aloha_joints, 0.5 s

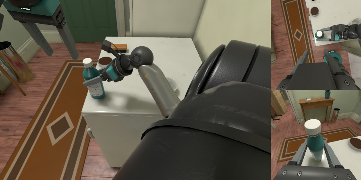R joints -4 18 27 120 -125 76 -26, 428 -275 104, 76 35 -54, 34 -93 -11, 51. L joints 98 -12 -75 71 -96 94 -158, 394 -199 276, 19 -17 -97, -86 -50 -8, 56. Torso joints 286. Camera 57 -62 483, 40 -53 -75, -80 -60 0
[1.711, -0.203, -1.308, 1.235, -1.684, 1.645, -2.766, 0.70, -0.069, 0.310, 0.478, 2.097, -2.182, 1.326, -0.454, 0.64, 0.286]

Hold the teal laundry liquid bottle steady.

[1.711, -0.204, -1.308, 1.234, -1.683, 1.645, -2.767, 0.70, -0.074, 0.309, 0.477, 2.091, -2.179, 1.318, -0.469, 0.88, 0.286]
